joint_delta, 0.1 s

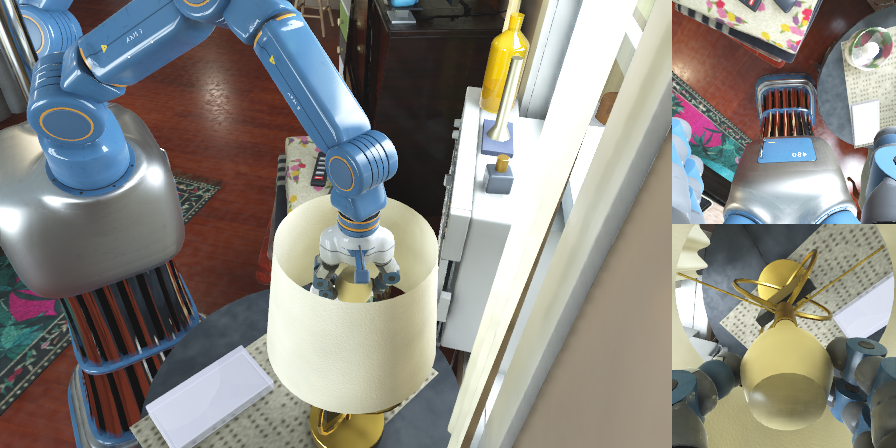R joints 17 42 -58 86 32 53 133, 323 -603 435, 0 0 -100, -86 51 0, 50, tips 0 -37 116, 16 36 117, -15 36 117. L joints -36 30 -6 84 -15 77 125, 447 -6 668, 0 0 -100, 0 -100 0, 115, tips 0 72 116, 15 -71 117, -15 -71 117. Torso joints 273. Camera 21 -1048 1001, 39 66 -64, 86 -50 1

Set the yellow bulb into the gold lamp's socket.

R505500504498503502497485t500502500i499498500m500498500 L500501500499500500500500
